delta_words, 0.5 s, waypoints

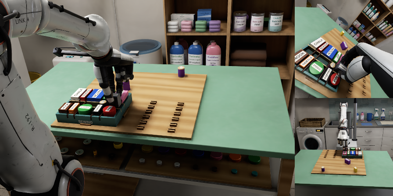R -156 473 918, 2 100 1, 21 -2 98, 24, tips 22 44 177, 34 89 178, 9 88 178, -14 60 80, -31 59 73. Base. Camera 559, -4 47 88, 100 8 0

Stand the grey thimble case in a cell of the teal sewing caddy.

R down 8 near 1 tipaway 0 close 15t500508498i500497499m500496498r500500500l501500500 B500500500
